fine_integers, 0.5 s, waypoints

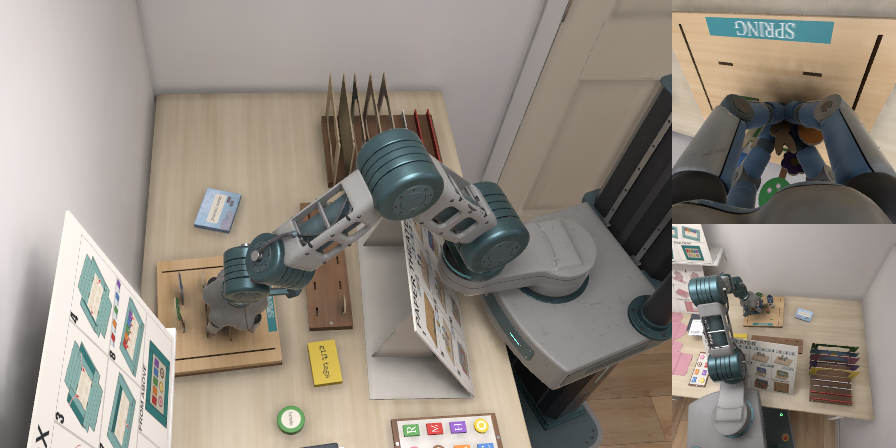R 626 -164 855, 5 -31 -95, 85 51 -12, 4, tips 0 -11 157, 11 0 157, 0 12 157, -12 0 156. Base. Camera 776 471 2017, -29 -52 -80, -91 40 7
62573,-16357,85508,14198,25498,-3668,356,0,-1104,15662,1133,0,15689,0,1153,15706,-1194,0,15615,0,0,0

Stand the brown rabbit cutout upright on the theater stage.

62424,-16963,85578,14505,26042,-935,0,0,180,14939,-972,0,14360,0,-993,14358,643,0,14435,4,-1,-3
